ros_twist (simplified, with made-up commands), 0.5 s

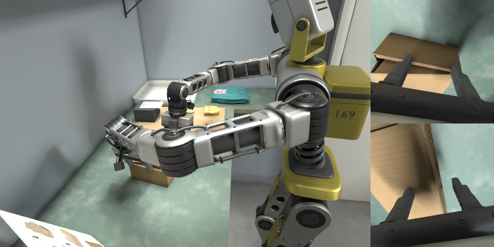R 444 36 107, 5 14 -99, -100 8 -4, 69. L 541 166 83, -3 -33 -94, 100 -9 0, 70. Base. Camera 142 763 643, 29 -82 -50, -95 -30 -6

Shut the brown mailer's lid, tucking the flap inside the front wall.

right_twist: {linear: {x: -0.007, y: 0.000, z: -0.050}, angular: {x: 0.00, y: 0.00, z: 0.00}}
right_gripper: {position: 0.068}
left_twist: {linear: {x: 0.000, y: 0.000, z: 0.000}, angular: {x: 0.00, y: 0.00, z: 0.00}}
left_gripper: {position: 0.070}
cmd_vel: {linear: {x: 0.000, y: 0.000}, angular: {z: 0.000}}
